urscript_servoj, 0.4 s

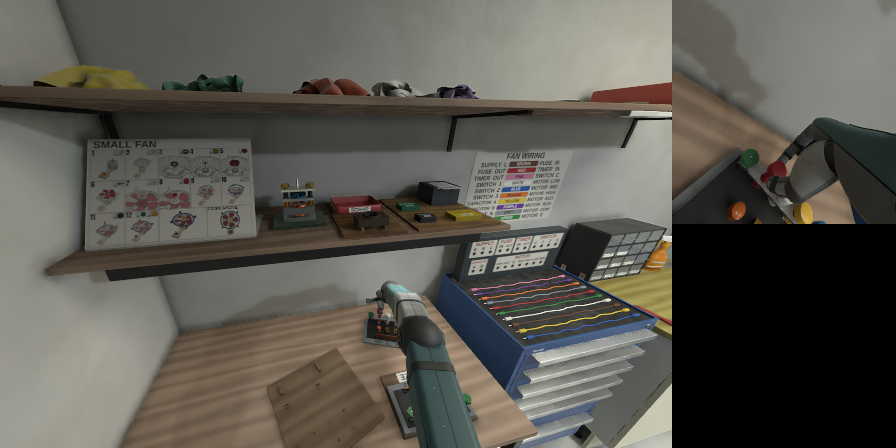R joints 6 72 46 25 0, 835 -71 94, 0 0 -100, 99 -11 0, 10, tips 15 29 124, 15 63 125, 7 45 63. Torso joints 704. Base. Camera 32 169 872, 92 -4 -39, -4 -100 0
servoj([0.1101, 1.2592, 0.8013, 0.4348, -0.0047])
rq_move(229)
set_thumb([0.015, 0.029, 0.124])
set_index([0.015, 0.063, 0.125])
set_middle([0.007, 0.045, 0.063])
set_torso([0.704])
set_base([0.000, 0.000, 0.0000])

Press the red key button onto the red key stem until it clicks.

servoj([0.1102, 1.2673, 0.8040, 0.4239, -0.0047])
rq_move(255)
set_thumb([0.016, 0.043, 0.120])
set_index([0.017, 0.050, 0.120])
set_middle([0.007, 0.044, 0.063])
